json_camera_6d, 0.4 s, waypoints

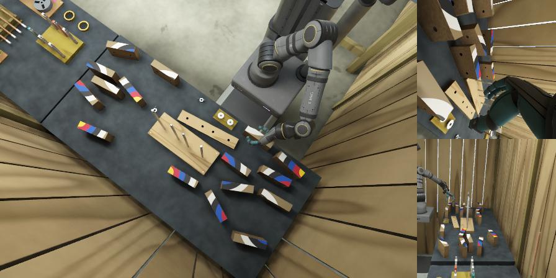R 195 -22 1138, -46 -34 82, -70 71 -10, 54, tips 13 6 105, 18 73 106, 3 72 105. Base. Camera 1296, 0 -19 -98
{"arm": {"position": [0.195, -0.022, 1.138], "rotation": [0.549, 0.617, 0.563, -0.696, 0.711, -0.100], "gripper": 0.054, "thumb": [0.013, 0.006, 0.105], "index": [0.018, 0.073, 0.106], "middle": [0.003, 0.072, 0.105]}, "base": [0.000, 0.000, 0.000]}

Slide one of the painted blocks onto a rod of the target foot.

{"arm": {"position": [0.246, -0.005, 1.184], "rotation": [0.614, 0.570, 0.546, -0.593, 0.790, -0.158], "gripper": 0.054, "thumb": [0.013, 0.006, 0.105], "index": [0.018, 0.073, 0.106], "middle": [0.003, 0.073, 0.105]}, "base": [0.000, 0.000, 0.000]}
